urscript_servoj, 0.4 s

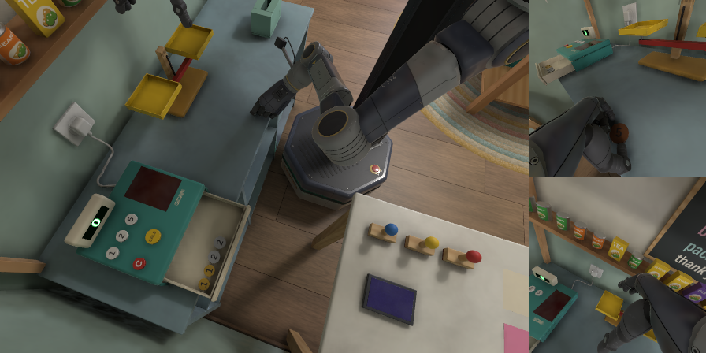R joints 16 111 -76 76 66 -105 101, 580 -70 407, 17 17 -97, 72 -69 0, 96, tips 15 -12 123, 21 106 124, 4 106 125, -13 107 122, -28 104 102. L joints -3 58 -114 95 12 -86 148, 366 -101 0, 15 -38 -91, -93 -36 0, 28, tips 16 -17 107, 16 -77 107, 6 -43 74, -10 -40 66, -22 -39 59. Torso joints 416. Camera 596 381 696, -17 -34 -93, -90 44 1
servoj([0.2769, 1.9287, -1.3188, 1.3185, 1.1558, -1.8261, 1.7677]) # right
rq_move(0) # right
set_thumb([0.015, -0.012, 0.123]) # right
set_index([0.021, 0.106, 0.124]) # right
set_middle([0.004, 0.106, 0.125]) # right
set_ring([-0.013, 0.107, 0.122]) # right
set_little([-0.028, 0.104, 0.102]) # right
servoj([-0.0557, 1.0142, -1.9979, 1.6496, 0.2156, -1.4975, 2.5866]) # left
rq_move(179) # left
set_thumb([0.016, -0.017, 0.107]) # left
set_index([0.016, -0.077, 0.107]) # left
set_middle([0.006, -0.043, 0.074]) # left
set_ring([-0.010, -0.040, 0.066]) # left
set_little([-0.022, -0.039, 0.059]) # left
set_torso([0.416])

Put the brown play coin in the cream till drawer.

servoj([0.2767, 1.9284, -1.3191, 1.3170, 1.1556, -1.8254, 1.7665]) # right
servoj([-0.0565, 1.0073, -1.9946, 1.6415, 0.2104, -1.4935, 2.5823]) # left
rq_move(177) # left
set_little([-0.021, -0.039, 0.059]) # left
